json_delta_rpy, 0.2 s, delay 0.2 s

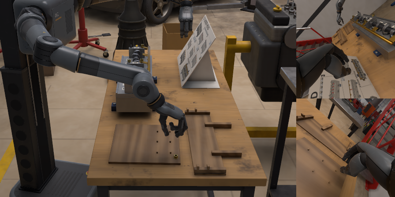R 709 -399 98, 0 0 -100, 95 30 0, 20, tips 16 28 124, 25 65 125, 6 65 125, -13 40 66. L 620 340 235, 1 0 -100, -27 96 0, 20, tips 17 -29 123, 25 -65 125, 6 -65 124, -13 -40 67. Base. Camera 927 -1641 865, -21 87 -45, 97 24 0

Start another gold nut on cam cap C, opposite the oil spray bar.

{"right": {"position": {"x": 4.3, "y": -8.1, "z": -8.5}, "rotation": {"roll": 0.2, "pitch": 0.1, "yaw": 0.3}, "grip": 0.22}}
